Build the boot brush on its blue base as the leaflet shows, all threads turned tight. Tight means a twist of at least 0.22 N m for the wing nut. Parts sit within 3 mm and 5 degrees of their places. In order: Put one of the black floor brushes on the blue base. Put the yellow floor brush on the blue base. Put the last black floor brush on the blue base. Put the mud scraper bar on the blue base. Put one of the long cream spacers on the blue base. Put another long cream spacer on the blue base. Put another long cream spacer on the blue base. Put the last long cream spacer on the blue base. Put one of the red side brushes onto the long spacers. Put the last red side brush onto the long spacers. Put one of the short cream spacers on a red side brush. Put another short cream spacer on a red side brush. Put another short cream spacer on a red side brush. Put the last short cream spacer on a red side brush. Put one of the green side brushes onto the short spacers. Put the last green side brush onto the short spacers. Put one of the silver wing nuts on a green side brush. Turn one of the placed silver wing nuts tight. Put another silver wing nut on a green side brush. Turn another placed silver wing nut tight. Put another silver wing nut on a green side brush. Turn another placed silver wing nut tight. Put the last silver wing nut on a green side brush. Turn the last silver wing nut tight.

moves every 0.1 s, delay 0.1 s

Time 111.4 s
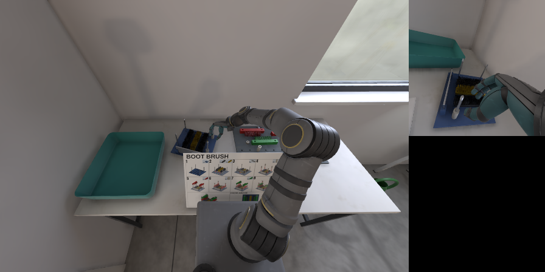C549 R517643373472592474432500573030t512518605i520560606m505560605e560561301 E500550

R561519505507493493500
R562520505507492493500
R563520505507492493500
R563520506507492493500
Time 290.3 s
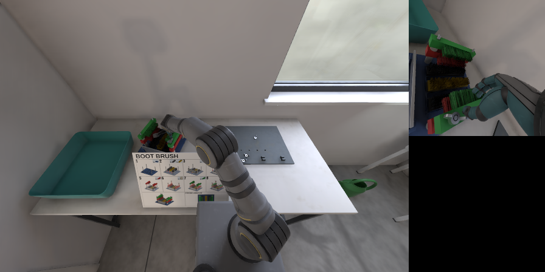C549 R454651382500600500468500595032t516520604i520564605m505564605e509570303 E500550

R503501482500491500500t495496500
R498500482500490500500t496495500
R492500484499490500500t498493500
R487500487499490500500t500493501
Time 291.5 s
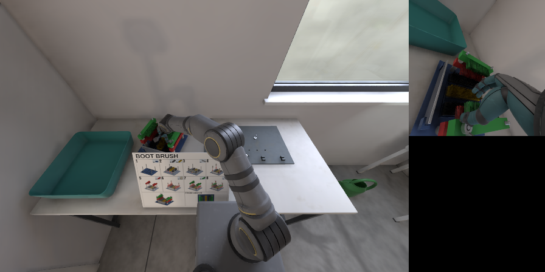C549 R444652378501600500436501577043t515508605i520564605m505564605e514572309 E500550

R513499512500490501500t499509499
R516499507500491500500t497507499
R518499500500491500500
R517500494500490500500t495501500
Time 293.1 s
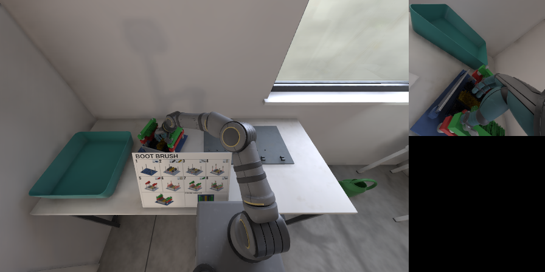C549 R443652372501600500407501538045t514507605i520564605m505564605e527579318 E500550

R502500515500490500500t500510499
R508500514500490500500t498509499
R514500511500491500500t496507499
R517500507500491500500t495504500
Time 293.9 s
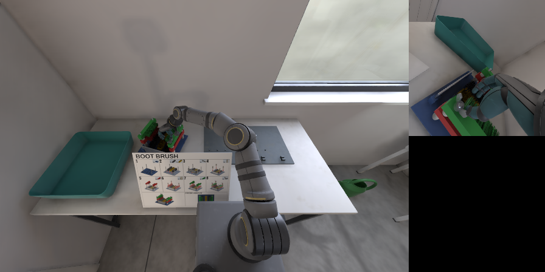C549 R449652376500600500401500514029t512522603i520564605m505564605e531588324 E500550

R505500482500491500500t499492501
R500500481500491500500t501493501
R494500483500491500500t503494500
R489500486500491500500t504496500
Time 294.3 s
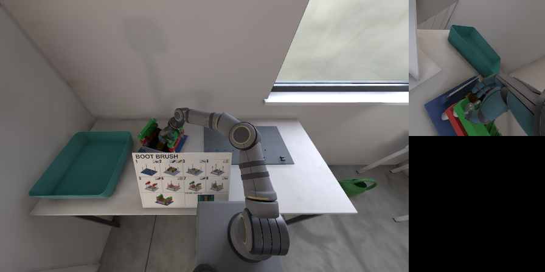C549 R450652370501600501400501502037t508514604i520564605m505564605e535587324 E500550

R485500490499490500500t506498500
R483499496499490500500t506501501
R484499502500491501500t506504501
R486499507500491501500t505508500
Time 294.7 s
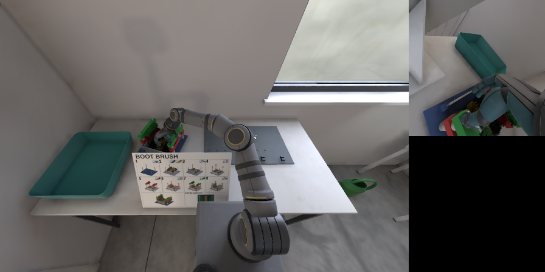C549 R445652367501600500401501489046t512506604i520564605m505564605e531590325 E500550

R490499512500491500500t502511500
R496500515500491500500t499511499
R503500515502491501500t496509499
R510500513503491502500t494506499
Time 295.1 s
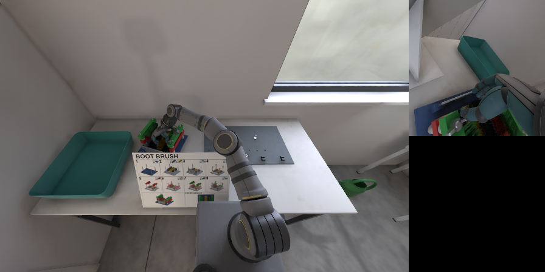C549 R442652371500600500402500478036t519515604i520564605m505564605e523597325 E500550

R515500510503490502500t493502500
R518500506502490501500t494499500
R519500500501490500500t495496501
R519500495500491500500t496494501
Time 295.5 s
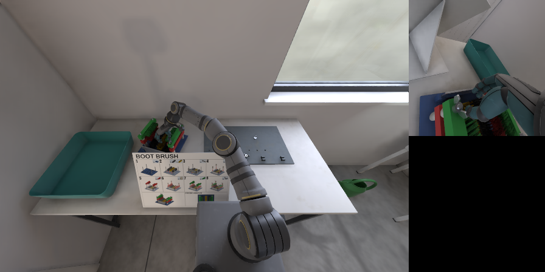C549 R446652374498600503406499466029t513522603i520564605m505564605e522600325 E500550

R517500489500491500500t498493501
R513500485500491500500t500492501
R507499485t502493500
R502499487t504495500
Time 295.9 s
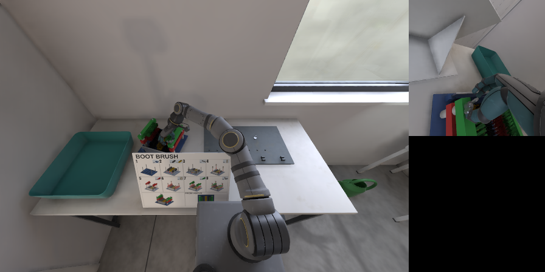C549 R451652370498600503411499455036t508515604i520564605m505564605e528598326 E500550

Rt506497500
R500499495
Rt508502501
Rt508503501
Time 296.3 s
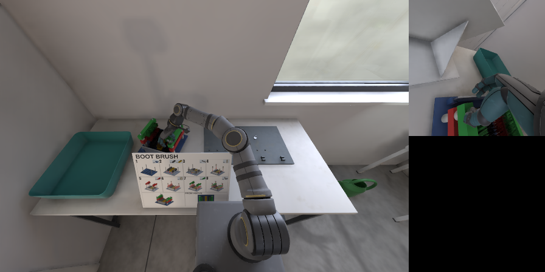C549 R451652367498600503411499454042t508510604i520564605m505564605e530596326 E500550

R501499499t509505500
Rt508506500
R501499500t504501500i500497500m500497500
R502499502499500499500t502500500i500496500m500491500
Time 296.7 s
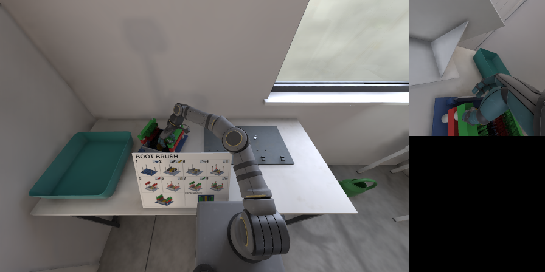C549 R451652367498600503411499454041t512511605i520564605m505564605e530596326 E500550

R503499504t501500500i500496500m500496500
R504499506499500499500i500496500m500495500
R504499507499500499500i500496500m500496500
R504500507499500499500i500496500
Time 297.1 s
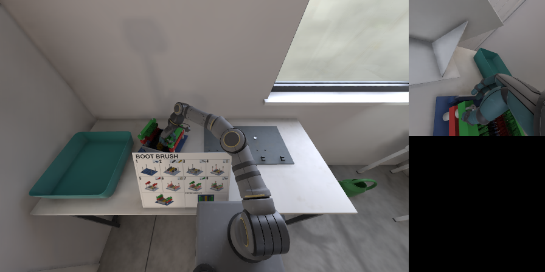C549 R452652369499600502411500454035t513510605i520558605m505557605e528597326 E500550

R503500505499500499500t500504500i499500500m500499500
R503500504t501516498i499495499m500495498
R503499503t500504500i500498500m500499500
Rt500505500m500501501
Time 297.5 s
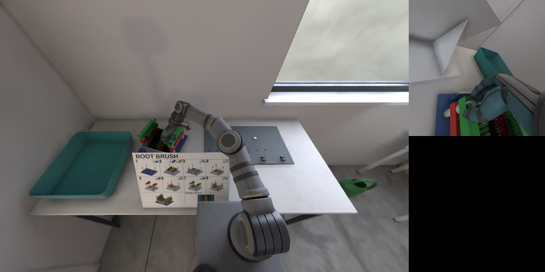C549 R453652371500600501411500454022t513519604i519554605m505553604e526599326 E500550

R501499501500505500500t499503501m500502501
R500499500500517500500
R500499500500528500500t500504499i500499500m500498499
R500499499500534500500t500502500i500501500m500501500
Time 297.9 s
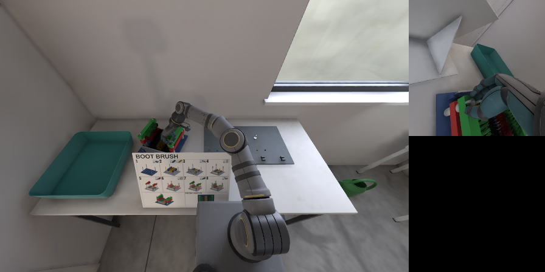C549 R453652371501600501404501470019t513522605i520554605m506555605e531594326 E500550

R500499500500536501500t500502500i500500501m499500500e523471493
R500499500500536501500t500502500i500499500m500499500
R500499500500534501500t502507498i500497499m499496498
R500500501500533500500t502509497i499496498m500494498
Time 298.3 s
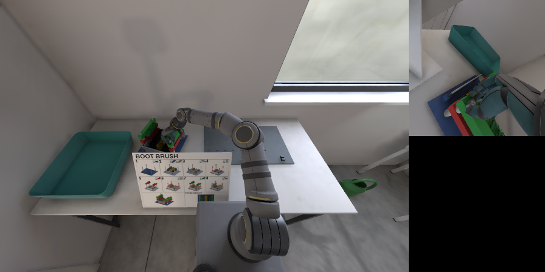C549 R453652371501600501400500510019t511523605i520554605m506556606e537586324 E500550

R499500501500532500500t503506498i500498499m499495498
R500499501500532500500t503506499i500499500
R500499501500531500500t503509498i500498500m499494498
R500499501500530500500t504510498m499493498
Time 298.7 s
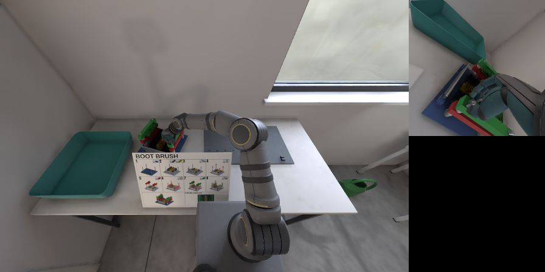C549 R452652371501600500413501549016t511525604i520551604m506555605e533574317 E500550

R500499501500529500500t504509498m499494498
R500499501500529501500t504506498i500501500m499495498
R500499502500528501500t505504499i500502500m499496499
R501499502500527500500t503504499
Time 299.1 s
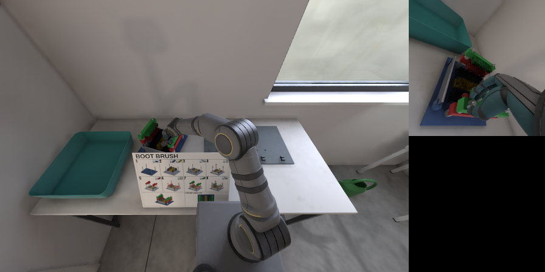C549 R452652371500600500439500579016t509524604i520550604m506556605e518565304 E500550

R501499502500526500500
R501499502501525500500t504508499m500495499
R502499502501525500500t506509498i500499500m499494498
R502499502500524499500
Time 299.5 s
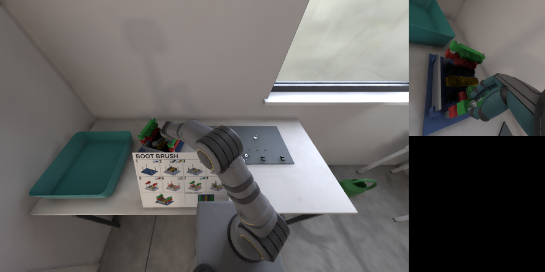C549 R452652371500600500463500593017t506524604i520551604m507556606e510565298 E500550

R502499502500523500500t506507499m499495498
R502499502500522500500t507506499i500501500
R503499501500519500500t507505500i500501501m499496499
Ri500502501
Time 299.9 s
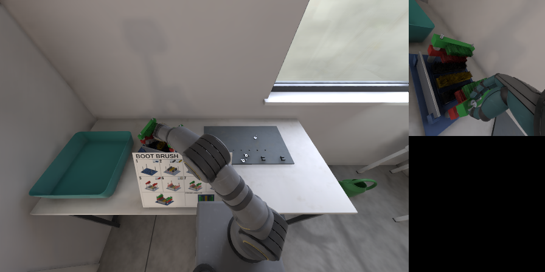C549 R452652372500600500490500600017t505524603i520551604m507556606e503567293 E500550

Rt508504500
R503499501500502499500m498496499
Rt508503500i500501500
hold
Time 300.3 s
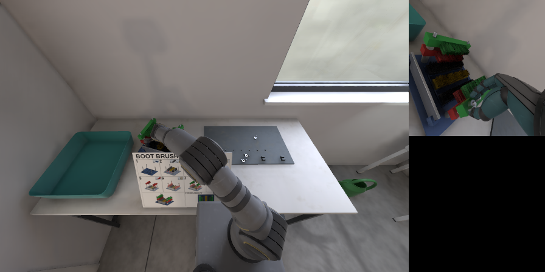C549 R452652372500600500496500600018t505524604i520552605m508557606e501568292 E500550

Rt508503500m498497499
Rt508502500i500501500
R503499500500497500500
R503500500500485500500t508501501i500502501m498499499
R503499500499473500500t508498501i500504500m498501499
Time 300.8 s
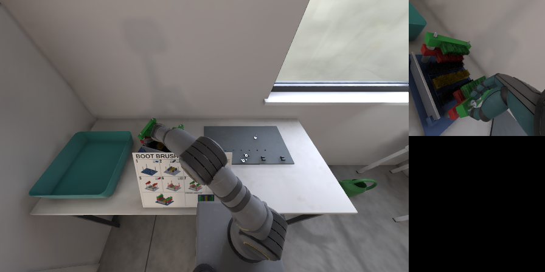C549 R452652372500600500490500599020t506523604i520554605m507557606e502568293 E500550

R503498500499467500500t507497500i500505500m498502499
R502494500499470500500t505496500m499503500
R501488499500479500500t504497500m499502500
R501482500500488500500t501499500
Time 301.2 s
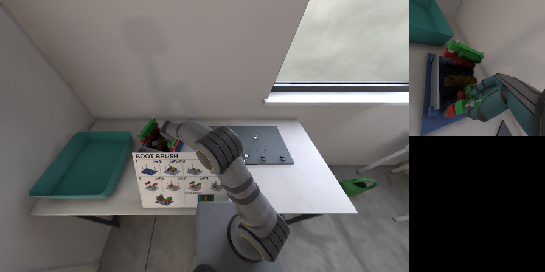C549 R452651372501600500458501591026t512520604i520559605m506559605e509565297 E500550

R503480501
R506482503500498501500m500499500
R505489502
hold
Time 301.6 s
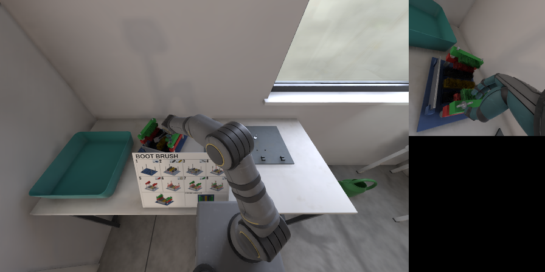C549 R453644372500600500451500587027t513519604i520559605m505559605e515562299 E500550

hold
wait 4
R501494500
R501488500
R501483500
